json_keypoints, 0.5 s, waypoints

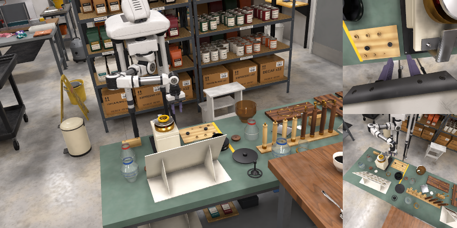R 599 110 199, -1 -1 -100, 11 -99 1, 36. Base. Camera 2274 -205 1117, -87 14 -48, 23 97 -12
{"arm": {"points": [600.2, 111.3, 319.2, 595.5, 138.2, 199.0, 602.0, 82.1, 199.5]}, "base": [0.0, 0.0, 0.000]}

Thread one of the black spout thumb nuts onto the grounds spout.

{"arm": {"points": [598.3, 159.3, 185.4, 592.6, 187.0, 65.5, 602.2, 131.4, 65.4]}, "base": [0.1, -0.1, 0.000]}
